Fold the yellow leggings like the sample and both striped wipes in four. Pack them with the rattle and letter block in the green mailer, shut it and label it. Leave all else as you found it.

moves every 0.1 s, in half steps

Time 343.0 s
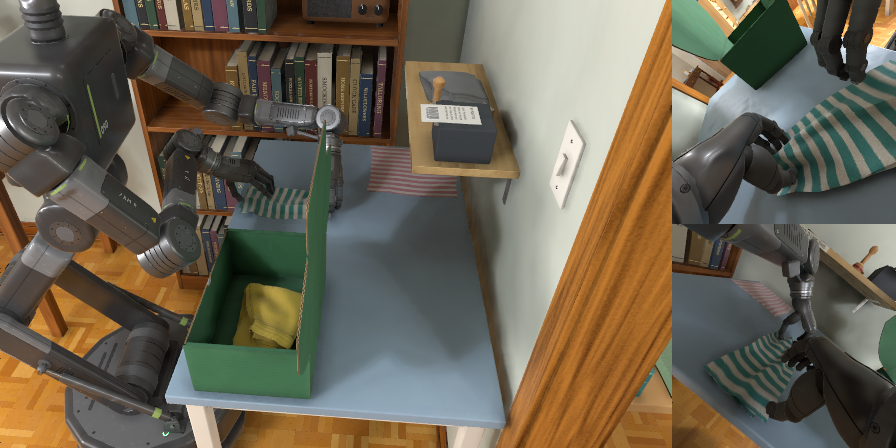C539 R449706534526596511595473512065t515507624i521587625m504587626r487587621l473589609e420679447 L493716536501600499508501600037t515479624i521427625m504426625r488432621l472430609e425667581

R503468473494478510500
R503468473493478508500e530478464
R504468475493478508500
R505470476493480508500
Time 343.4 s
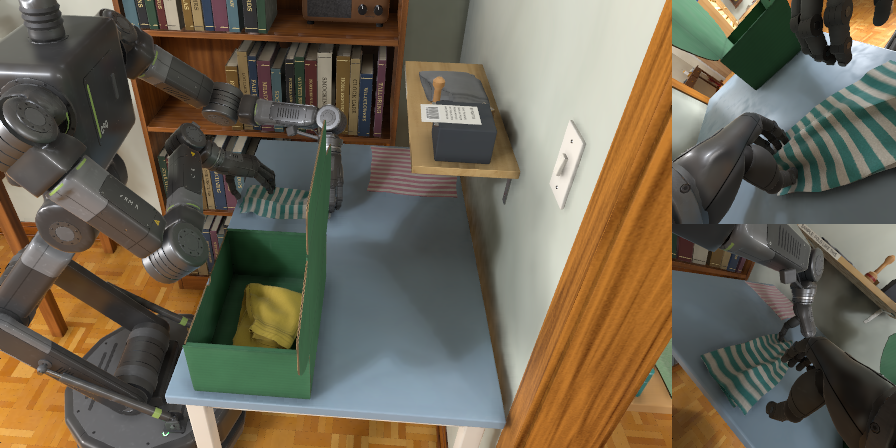C539 R449699528518598510593480530065t515507624i521587625m504587626r487587621l473589609e425675439 L493716536501600499508501600037t515479624i521427625m504426625r488432621l472430609e425667581

R502480483
R500490491499494503500
hold
R499498498500500500500
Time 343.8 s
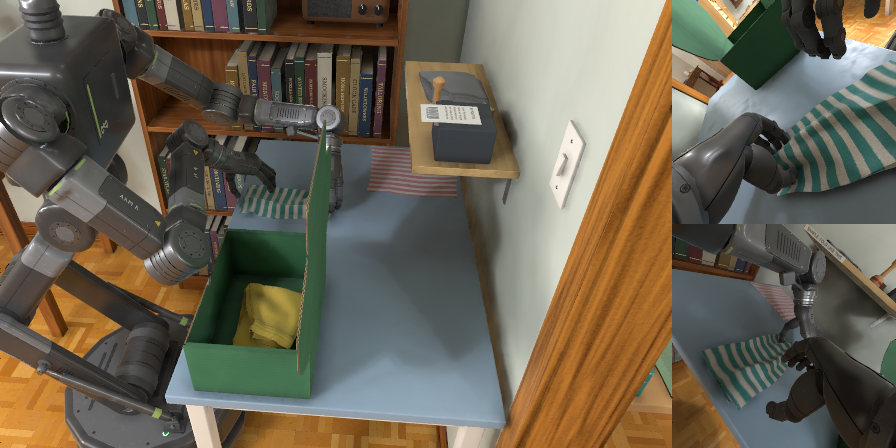C539 R449697527515598509592482534065t515507624i521587625m504587626r487587621l473589609e427673437 L493716536501600499508501600037t515479624i521427625m504426625r488432621l472430609e425667581

hold
hold
R497482495498496501500 L499500498
R496464493497494502500 L499498498
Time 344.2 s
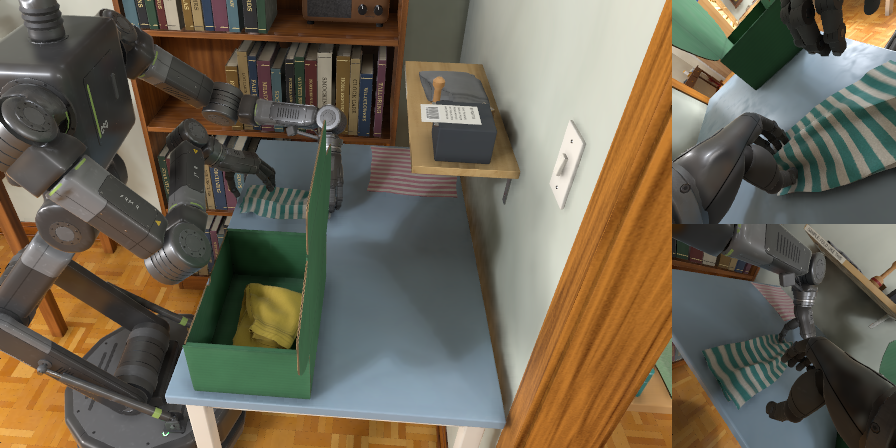C539 R449695526515599509592483535065t515507624i521587625m504587626r487587621l473589609e428673437 L493716536501600499508501600037t515479624i521427625m504426625r488432621l472430609e425667581

R495452491497492502500 L499496498
R493452492497490502500 L499494498
R492452491496490500500
R494452490496488500500e524476502
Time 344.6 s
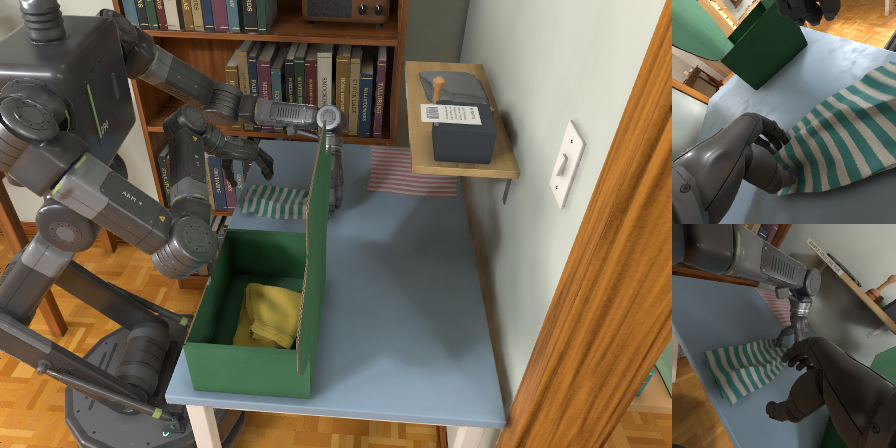C539 R448686525513599507590485541065t515507624i521587625m504587626r487587621l473589609e431670437 L493715536501600499508501600037t515479624i521427625m504426625r488432621l472430609e425667581

R500458484497484502500
R505466476498478504500
R508472470498474504500
R508474470499472503500 L497496499
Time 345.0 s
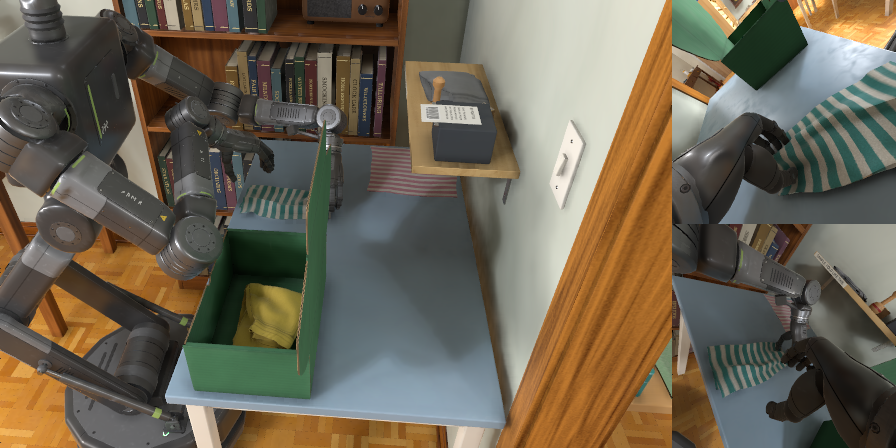C539 R449680521510599507583488555065t515507624i521587625m504587626r487587621l473589609e435666432 L493715536501600499508501600037t515479624i521427625m504426625r488432621l472430609e425667581

R508472470499472503500 L497486499500494500500t500503500i500497500m500497500r500495501l500496501
R507474473499474503500 L497476502500486500500t500509500i500491500m500492500r500487501l500488501
R513478470498472501500 L497468502500482500500t500513500i500488500m500489500r500486501l501485500
R519484464498470501500 L497468502500480500500i500490500m500491500r500487499l501490499
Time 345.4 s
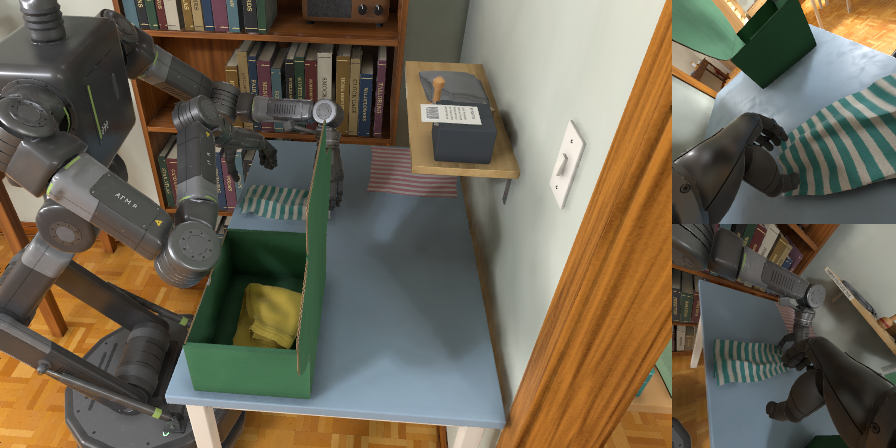C539 R452676515508599507571490570065t515507624i521587625m504587626r487587621l473589609e437661423 L493711536501600499499501600057t515489624i521417626m504417625r488419622l472416610e423667583

R522486462498468501500 L496468500500480500500r500493499l500494499
R522486462498468501500 L496472500500480500500t500498500i500503500m500503500r500501499l499500499
R522486462498468501500 L498480501500474500500
R522486462501470502500 L498490501500466500500r500503500
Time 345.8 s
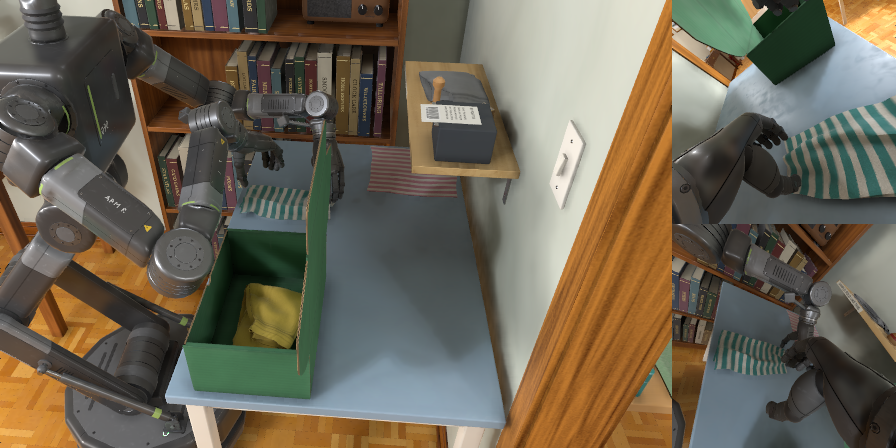C539 R456673508505600507554491584065t515507624i521587625m504587626r487587621l473589609e437655411 L493707537501600500483501598056t515489624i521418626m504418625r488418621l472415609e420668586

R523484464501470502500 L497496502500460500500l501501500
R521486468500472500500 L496498500499460498500l501501500
R512490477500480500500 L496498500499460498500
L497498502500460500500
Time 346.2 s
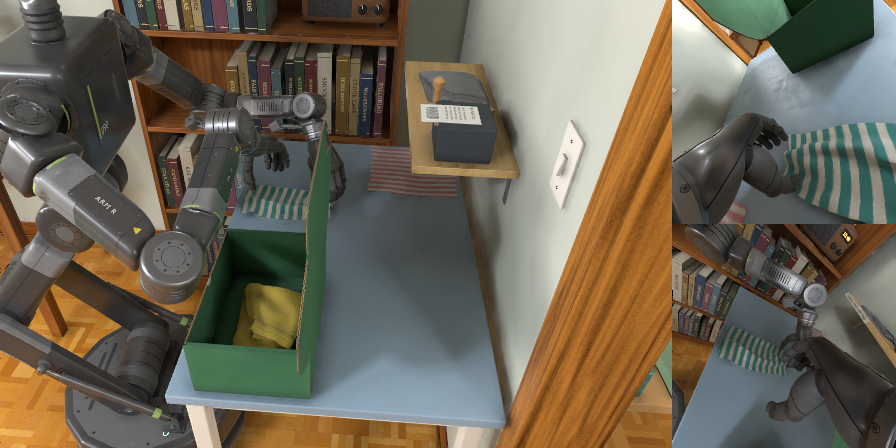C539 R460671503504600508540491591065t515507624i521587625m504587626r487587621l473589609e437651403 L492707537501600499459501591055t515488624i521419626m504419625r488418621l473416609e414671588

L497498502500460500500
R498498501 L497498502499460498500
L497498502499460498500
L498498501500460500500
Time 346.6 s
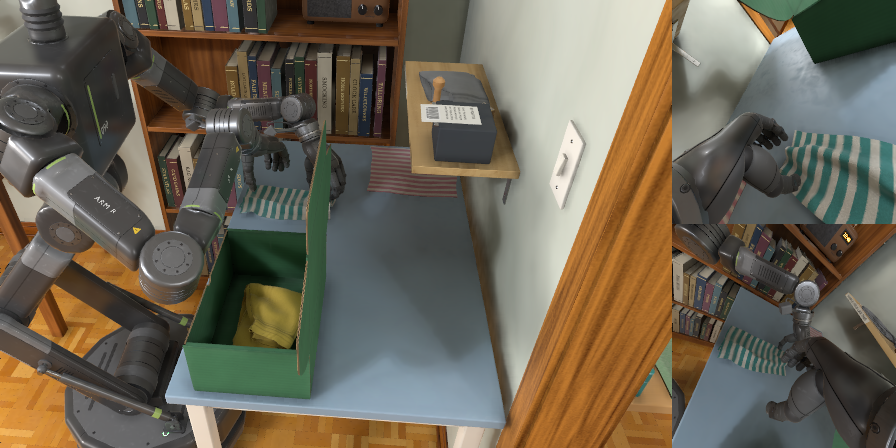C539 R460671502503600508539491591065t515507624i521587625m504587626r487587621l473589609e436650403 L492707538502600499433502574055t515488624i521419626m504419625r488418621l473416609e409674589

L497498499500458500500
L497498499500460500500
L496498500500460500500
L496498500500460500500
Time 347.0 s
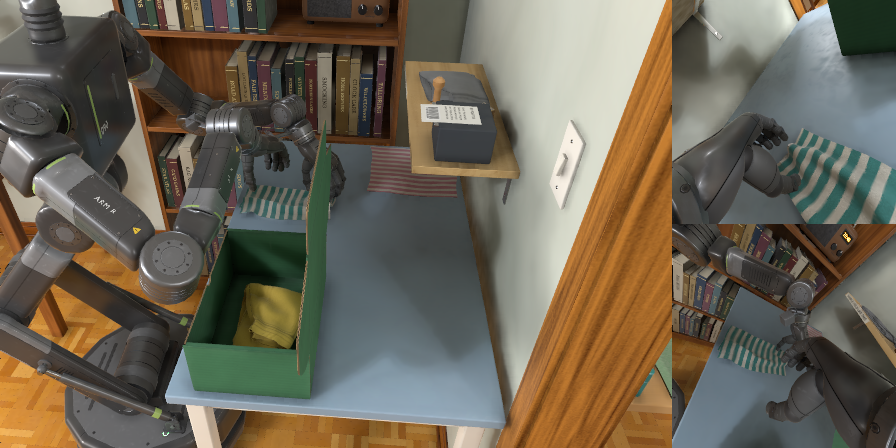C539 R460671502503600508539491591065t515507624i521587625m504587626r487587621l473589609e436650403 L492707538502600499415502553055t515488624i521419626m504419625r488418621l473416609e405677587

L497498499499460498500
L497498502499460498500
L497498502500460500500
L497498502500462500500
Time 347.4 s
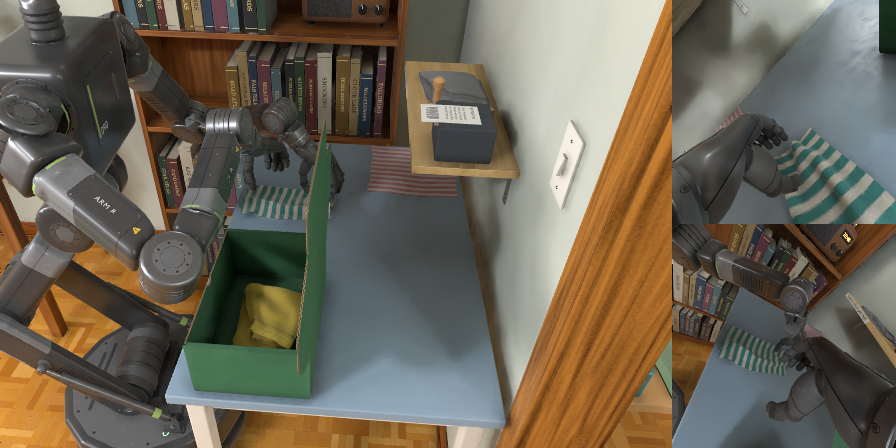C539 R460671502503600508539491591065t515507624i521587625m504587626r487587621l473589609e436650403 L491707538502600499404502528055t515488624i521419626m504419625r488418621l473416609e402681583

R499498498 L497498499500474500500
hold
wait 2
L500498500
L500500500t500499500
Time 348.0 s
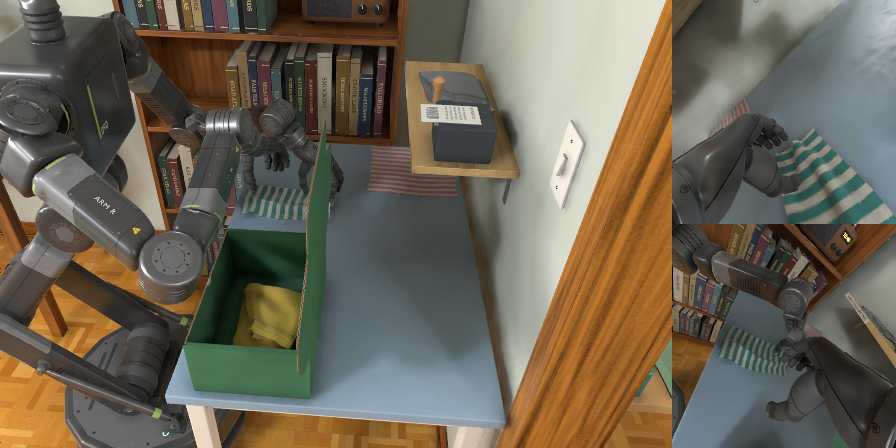C539 R460671502503600508539491591065t515507624i521587625m504587626r487587621l473589609e436650403 L491707538502600499402503520055t515488624i521419626m504419625r488418621l473416609e401683580

L497508499500498500500
L493516500500496500500
L491522500500496500500
L492522502500496500500
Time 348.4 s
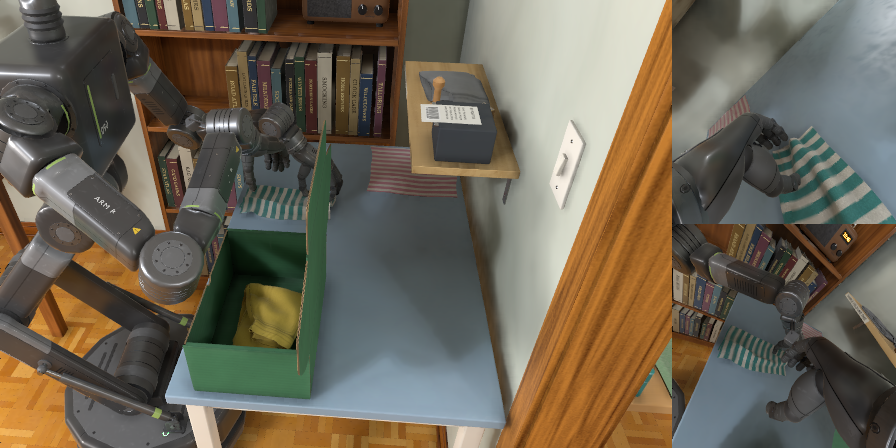C539 R460671502503600508539491591065t515507624i521587625m504587626r487587621l473589609e436650403 L491709538502600499402502518054t515488624i521419626m504419625r488418621l473416609e399684579

L494520501500496500500
L494520501500494500500
L496512500
hold
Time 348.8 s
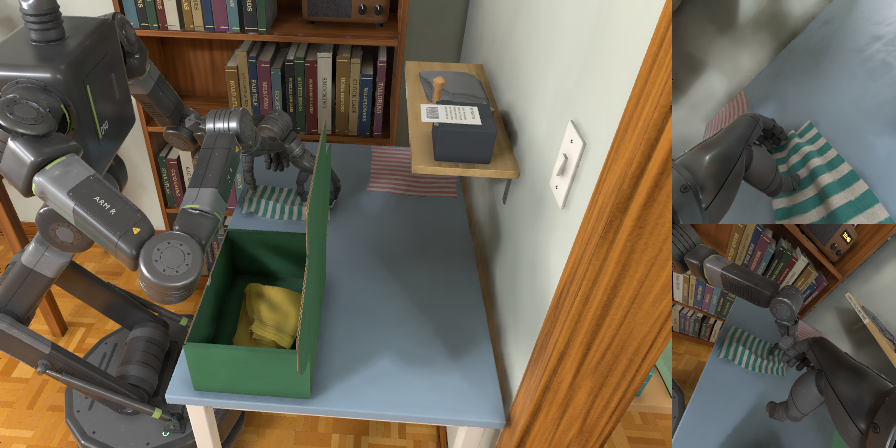C539 R460671502503600508539491591065t515507624i521587625m504587626r487587621l473589609e436650403 L490714539502600499401502515054t515488624i521419626m504419625r488418621l473416609e397685579

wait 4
L500498500
hold
hold
hold
L498502501
L498504501
L498508501
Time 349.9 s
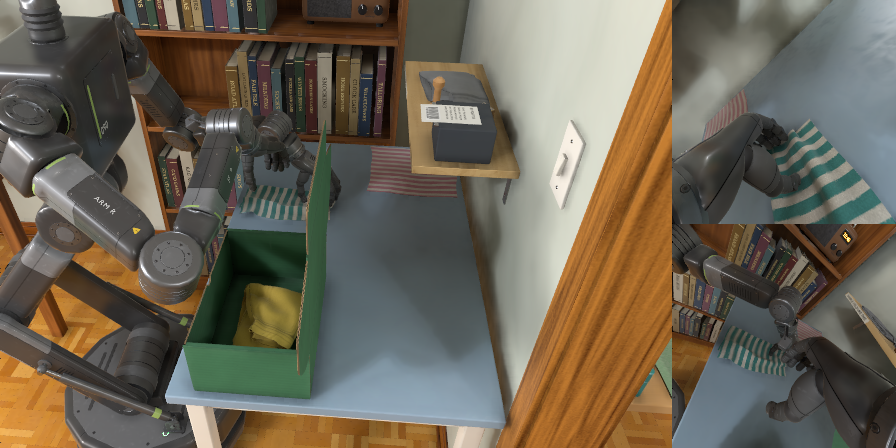C539 R460671502503600508539491591065t515507624i521587625m504587626r487587621l473589609e436650403 L490714539502600499401502515054t515488624i521419626m504419625r488418621l473416609e397685579

L497506499
L497506499
L499506498
hold
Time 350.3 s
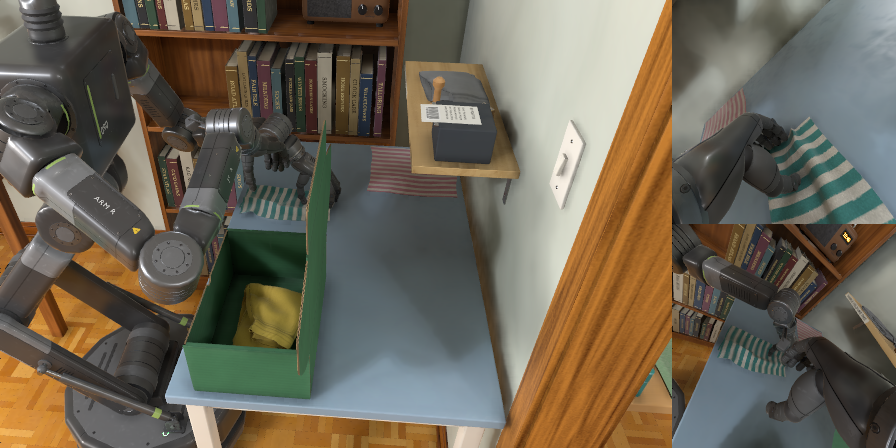C539 R460671502503600508539491591065t515507624i521587625m504587626r487587621l473589609e436650403 L490716539502600499401502515054t515488624i521419626m504419625r488418621l473416609e397685578

hold
hold
L499502498501500502500
Lt500498501i500502500m500502501r500502500l500502500
L497504499t500495500m500501500r500506500l500506500
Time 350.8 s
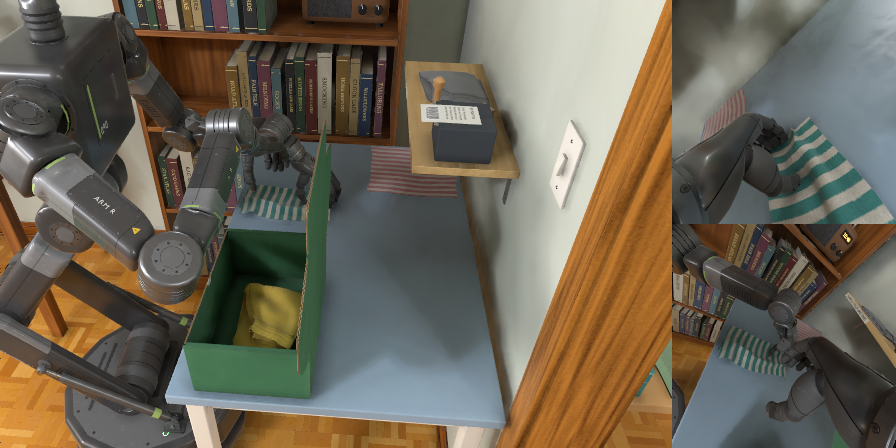C539 R460671502503600508539491591065t515507624i521587625m504587626r487587621l473589609e436650403 L490716539502600500401502515054t515488624i521419626m504419625r488419621l473417609e397685578

Lt501489499i499505499m500502499
Lt501485498i499507499m500503499r500505500l500504500
Lt501489499m500503500r500503500l500503500
Lt500496500m500503500r500504500l500504500
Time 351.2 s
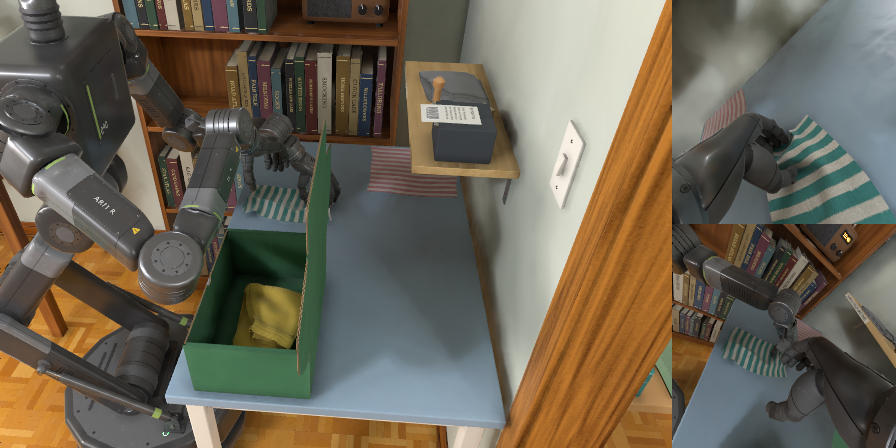C539 R460671502503600508539491591065t515507624i521587625m504587626r487587621l473589609e436650403 L490716539502600500401502515039t515477623i520424625m504422624r488425621l473422609e397685578

Lm500503500r500504500l500504500
L496502500t500503500i500501500m500501500r500501500l500501500
Lt500506501i501498501m500499501r500496500l500496500
Lt500509501i501496501m500498501r500494500l500494500
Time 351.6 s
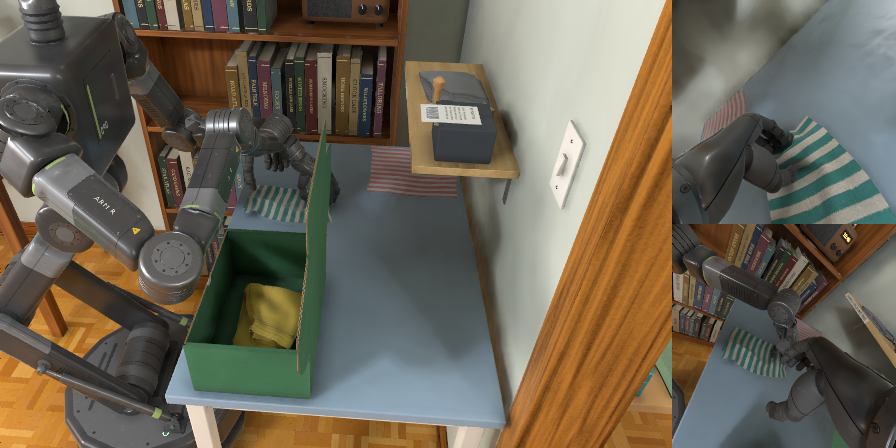C539 R460671502503600508539491591065t515507624i521587625m504587626r487587621l473589609e436650403 L490716539502600500401502515037t515477623i521426625m504424625r488427621l473425609e397685578

Lt500508501r500495500l500495500
Lt500507500i500497500m500498500
Lt500506500i500497500
hold
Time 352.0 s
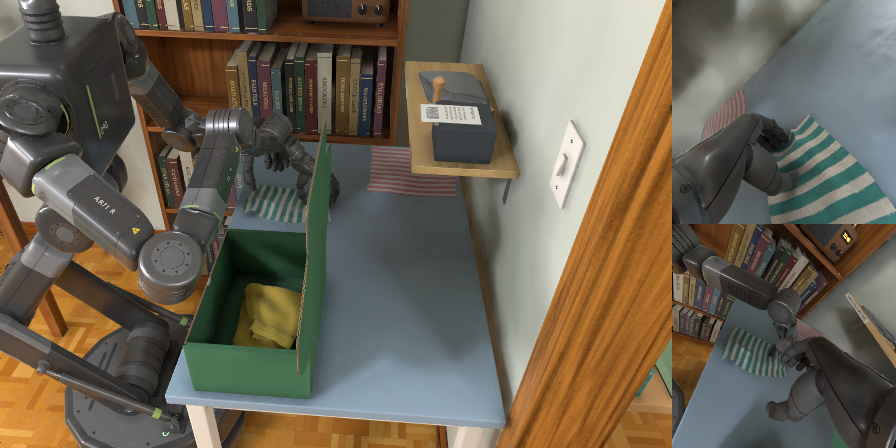C539 R460671502503600508539491591065t515507624i521587625m504587626r487587621l473589609e436650403 L489716539502600500401502515046t515483624i521423625m504423625r488422621l473420609e397685578

Lt500504501
hold
L496504500t500499500i500501500m500501500r500501500l500501500
L496504500t500495500i500503500r500505500l500505500
Lt501490499i500505500m500502500
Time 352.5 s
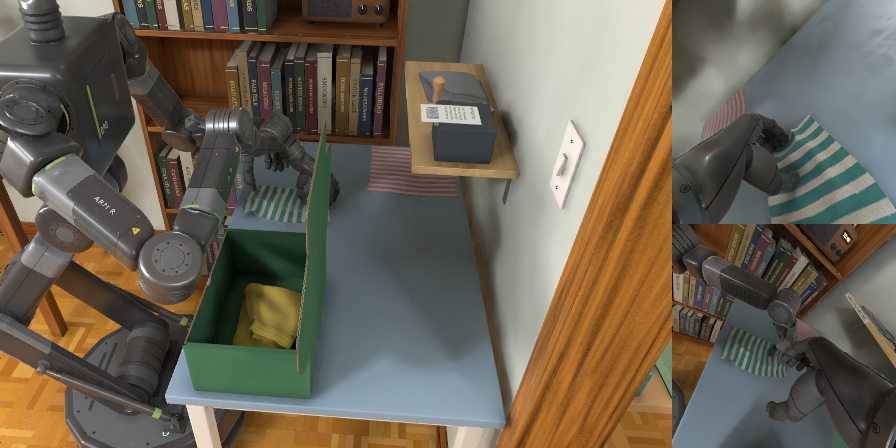C539 R460671502503600508539491591065t515507624i521587625m504587626r487587621l473589609e436650403 L489716539502600500401502515046t515484624i521423625m504423625r488425621l473423609e397685578

Lt501486498i500507499m500503499r500504500l500504500
Lt501488498i500507499m500504500r500503500l500503500
Lt500495499m500504500r500504500l500504500
L496502500i500502500r500504500l500504500
